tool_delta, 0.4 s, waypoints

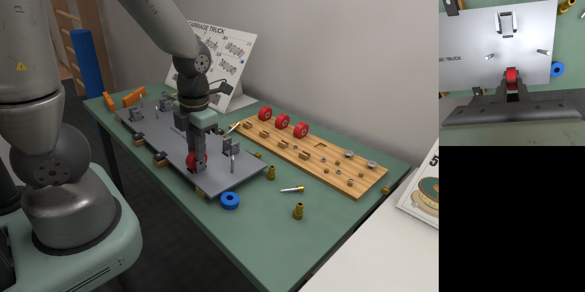R -53 370 540, 0 100 0, 64 0 -77, 21. Base. Camera 423, 1 55 84, 100 -1 0

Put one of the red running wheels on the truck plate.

R500500500500500500515
